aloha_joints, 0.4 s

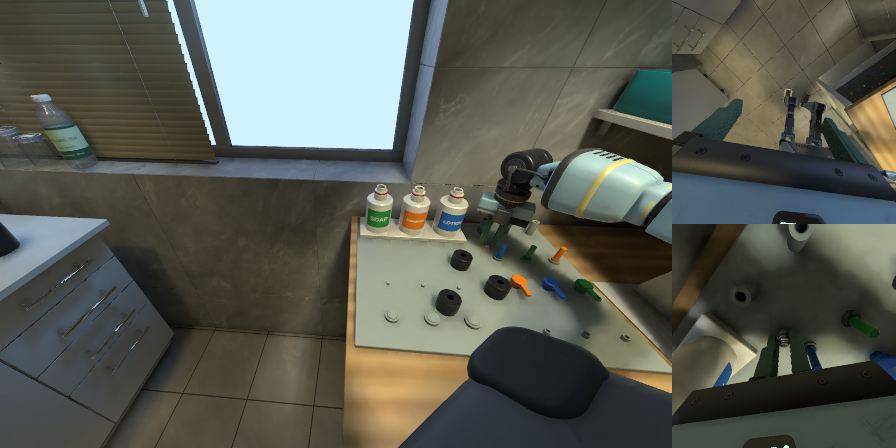R joints 142 91 -114 81 -90 86 -122, 397 -666 40, 0 0 -100, -93 -37 0, 16. L joints 15 136 53 112 141 -95 53, 362 236 351, 0 0 -100, 0 -100 0, 110. Torso joints 340. Base. Head -33 36. Camera 209 -47 455, 68 -44 -59, -54 -84 0
[0.266, 2.366, 0.932, 1.963, 2.460, -1.651, 0.928, 1.00, 2.474, 1.588, -1.984, 1.417, -1.565, 1.507, -2.122, 0.14, 0.340, 0.000, 0.000, 0.000, -0.574, 0.637]

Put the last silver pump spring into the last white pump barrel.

[0.267, 2.365, 0.932, 1.963, 2.460, -1.651, 0.928, 1.00, 2.484, 1.590, -1.965, 1.420, -1.570, 1.536, -2.121, 0.12, 0.340, 0.000, 0.000, 0.000, -0.574, 0.637]
